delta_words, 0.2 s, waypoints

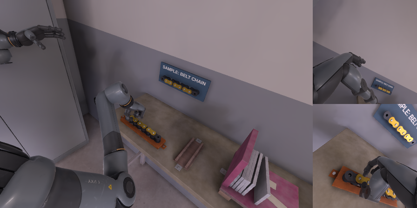R -60 526 557, -4 100 -7, 78 8 62, 7, tips 17 29 108, 25 59 109, 6 45 64, -14 43 56. L -457 203 700, 96 19 -22, -28 39 -88, 96, tips 17 13 122, 29 -106 123, 6 -107 125, -18 -107 121. Base. Camera 568, 6 60 80, 99 -10 0

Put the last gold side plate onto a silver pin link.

R down 1 open 3t500497500i500502500m500500500r500500500 L left 1 B500500500
